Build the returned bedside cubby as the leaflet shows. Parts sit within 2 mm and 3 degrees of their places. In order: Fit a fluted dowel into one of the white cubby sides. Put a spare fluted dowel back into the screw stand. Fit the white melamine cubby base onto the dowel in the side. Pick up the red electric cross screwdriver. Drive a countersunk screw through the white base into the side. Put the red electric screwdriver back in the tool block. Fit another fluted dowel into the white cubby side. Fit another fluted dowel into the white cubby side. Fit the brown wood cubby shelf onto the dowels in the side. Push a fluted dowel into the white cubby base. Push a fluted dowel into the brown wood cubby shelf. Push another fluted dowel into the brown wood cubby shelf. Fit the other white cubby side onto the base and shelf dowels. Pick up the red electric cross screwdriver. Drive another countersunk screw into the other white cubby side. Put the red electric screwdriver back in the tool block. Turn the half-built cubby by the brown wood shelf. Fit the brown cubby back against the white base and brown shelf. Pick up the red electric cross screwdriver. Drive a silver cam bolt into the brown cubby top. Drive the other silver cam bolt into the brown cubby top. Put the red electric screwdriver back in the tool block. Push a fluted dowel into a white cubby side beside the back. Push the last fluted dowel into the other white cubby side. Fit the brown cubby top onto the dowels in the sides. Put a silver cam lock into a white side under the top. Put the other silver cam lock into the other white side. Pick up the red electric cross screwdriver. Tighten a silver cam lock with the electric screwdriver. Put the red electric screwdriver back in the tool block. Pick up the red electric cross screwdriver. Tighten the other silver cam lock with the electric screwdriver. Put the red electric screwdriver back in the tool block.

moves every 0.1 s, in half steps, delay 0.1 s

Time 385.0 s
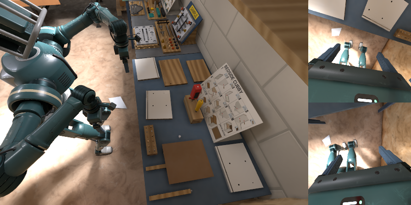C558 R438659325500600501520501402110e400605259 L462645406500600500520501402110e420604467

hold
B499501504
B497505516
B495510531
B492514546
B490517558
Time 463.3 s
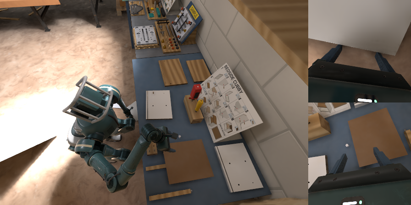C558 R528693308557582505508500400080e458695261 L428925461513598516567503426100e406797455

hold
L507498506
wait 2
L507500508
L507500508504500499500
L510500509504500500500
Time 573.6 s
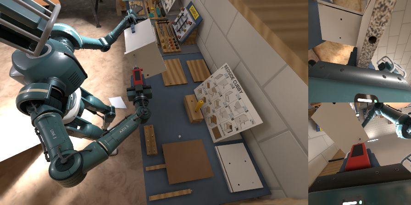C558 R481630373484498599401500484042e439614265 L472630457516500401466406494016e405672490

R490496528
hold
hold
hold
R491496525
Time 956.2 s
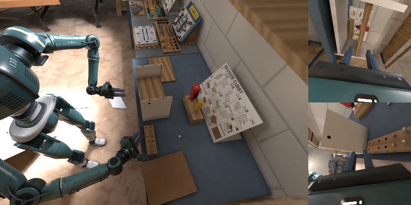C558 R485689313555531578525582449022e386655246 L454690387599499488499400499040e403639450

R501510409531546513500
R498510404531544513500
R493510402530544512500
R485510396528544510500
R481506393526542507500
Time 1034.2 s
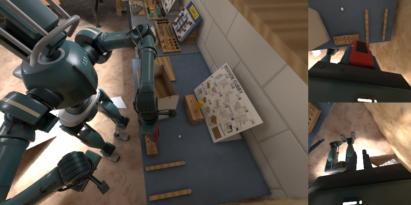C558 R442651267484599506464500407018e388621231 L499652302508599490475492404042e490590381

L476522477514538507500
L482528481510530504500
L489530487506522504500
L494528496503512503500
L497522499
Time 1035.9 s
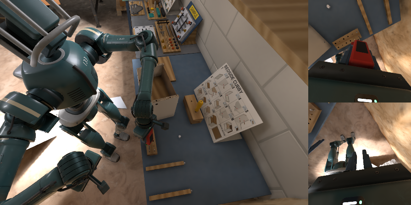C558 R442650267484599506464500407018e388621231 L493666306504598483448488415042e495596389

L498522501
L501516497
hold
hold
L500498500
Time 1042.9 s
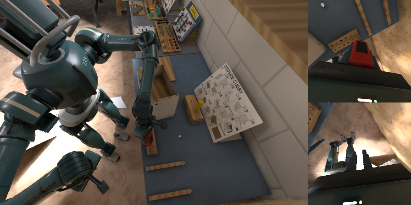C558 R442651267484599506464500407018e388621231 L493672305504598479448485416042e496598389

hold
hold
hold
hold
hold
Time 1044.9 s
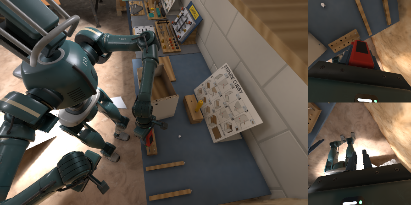C558 R442651267484599506464500407018e388621231 L493672305504598479448485416042e496598389

hold
hold
hold
hold
hold
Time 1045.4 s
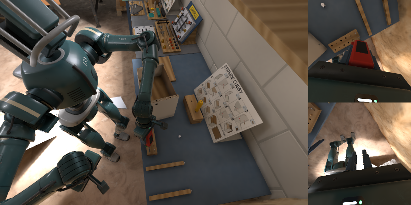C558 R442651267484599506464500407018e388621231 L493672305504598479448485416042e496598389

hold
hold
hold
hold
hold
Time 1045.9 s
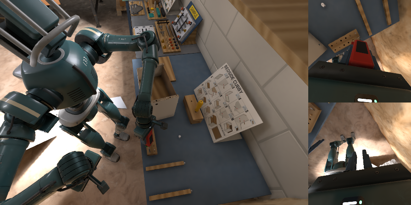C558 R442651267484599506464500407018e388621231 L493672305505598479448485416042e496598389

hold
hold
L500506504
hold
hold
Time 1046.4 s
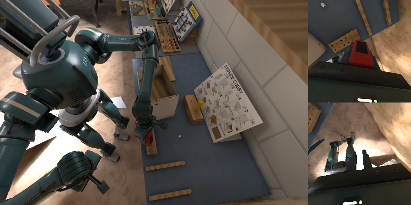C558 R442651267484599506464500407018e388621231 L493672305504598480448485416042e496598389

hold
hold
hold
hold
hold
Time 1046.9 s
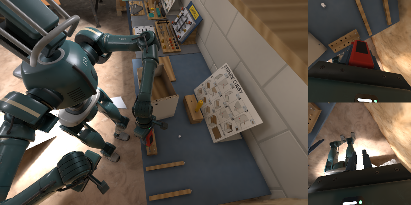C558 R442651267484599506464500407018e388621231 L493672305505598480448485416042e496598389

hold
hold
hold
hold
hold
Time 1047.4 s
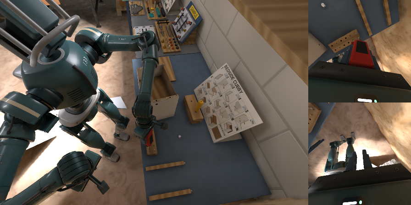C558 R442651267484599506464500407018e388621231 L493672305505598480448485416042e496598389

hold
hold
hold
hold
hold
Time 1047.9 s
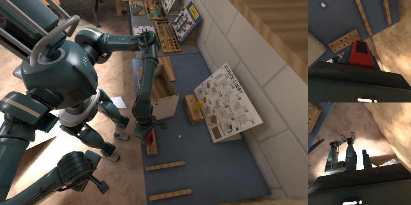C558 R442651267484599506464500407018e388621231 L493672305505598480448485416042e496598389

hold
L498500505
L499492507
L499476507
L499460503
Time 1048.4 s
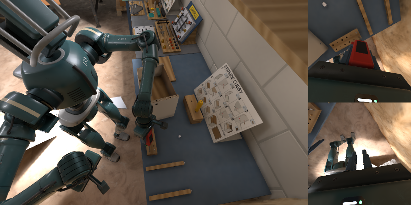C558 R442651267484599506464500407018e388621231 L493670306504598482448487416042e496597389

L498454501
L500462500
L500478500
hold
hold
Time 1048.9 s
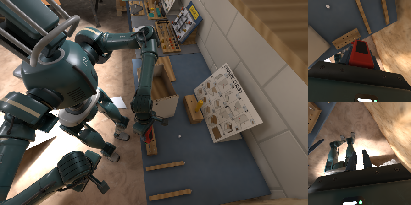C558 R442651267484599506464500407018e388621231 L493663306504598482448486416042e495594390

L500498500
hold
hold
hold
L503498501
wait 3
L498492501
L498482501
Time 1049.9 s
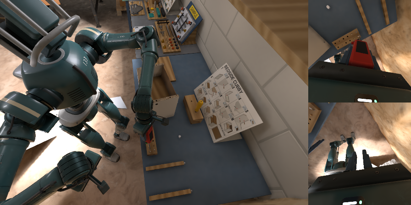C558 R442651267484599506464500407018e388621231 L493662306504598482448487416042e495593390

L500458500
L500436500
L497412499
L498398501e481454506
L500390500e477452503
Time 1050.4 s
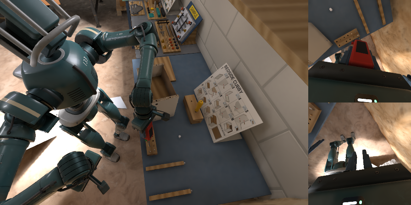C558 R442651267484599506464500407018e388621231 L493644306504598482448487416042e492586392

L499388498e476456499
L497388499e475460497
L498390501e472462494
L500392500e470464488
L500396500e468466485
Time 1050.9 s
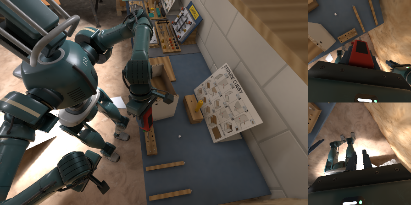C558 R442651267484599506464500407018e388621231 L493617306504598482448487416042e485575390

L500414500e470472484
L500436500499502498500
L500462500
L500482500
L500494500
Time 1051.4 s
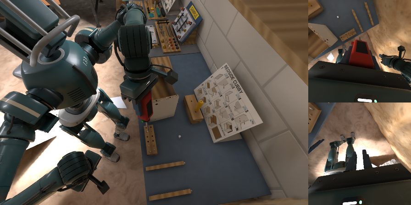C558 R442651267484599506464500407018e388621231 L493599306504598482447487416042e480570387

hold
hold
hold
Re495482498
Re489468500 Le499500498
Re487468501
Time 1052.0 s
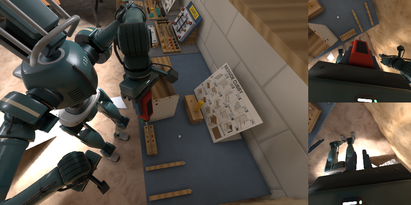C558 R442651267484598506464500407018e386617231 L493599306504598482447487416042e480570387

Re487470501
Re492474501
Re492476501
Re493470503
Re493472503
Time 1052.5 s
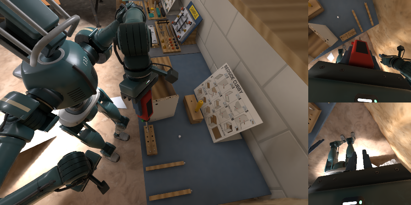C558 R442651267484598506464500407018e384610231 L493599306504598482447487416042e480570387

Re493472503
Re495474504
R499500498e491468506
Re491470506
Re494470507
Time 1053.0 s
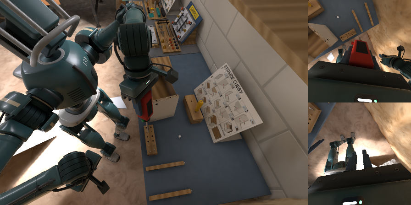C558 R442651267484598506464500407018e382602232 L493599306504598482447487416042e480570387

Re494470507
Re496462510
Re496464510
hold
hold
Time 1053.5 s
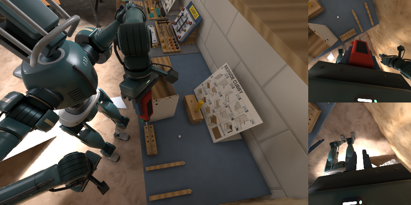C558 R442651267484598506464500407018e381594235 L493599306504598482447487416042e480570387

hold
hold
B500503503
B500508508
B500513514
B500517519
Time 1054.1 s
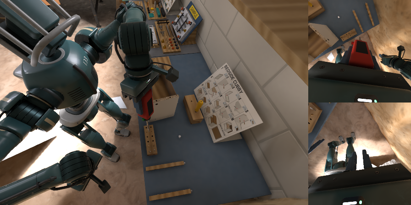C558 R444651269484598506465500406018e385594237 L495599309505598482449487415042e480570391

B500521524
B499524527
B499527531
B499531535
B499534538
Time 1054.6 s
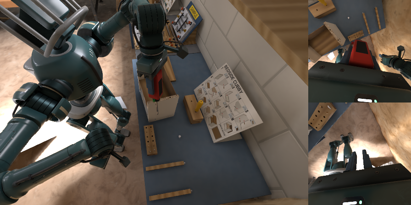C558 R458651287483598504475500403018e404594250 L504599332506598483457487410042e481570414

B499535539
B499536541
B499537542
B499537542
B499537542
